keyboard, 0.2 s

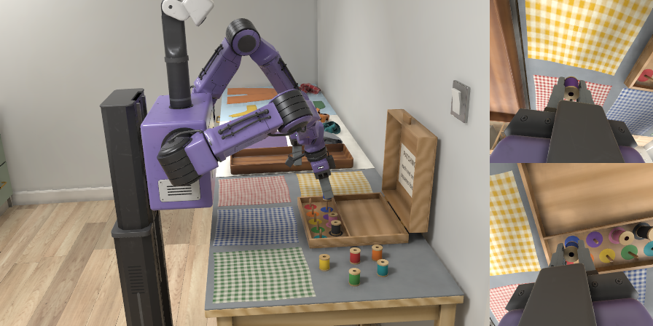R 228 691 1599, 26 97 0, 1 0 -100, 26. L 153 662 1835, 0 100 0, 1 0 -100, 27. Base. Camera 762, -2 34 94, 100 5 0

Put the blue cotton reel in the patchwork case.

R> f5 x4 L> x5
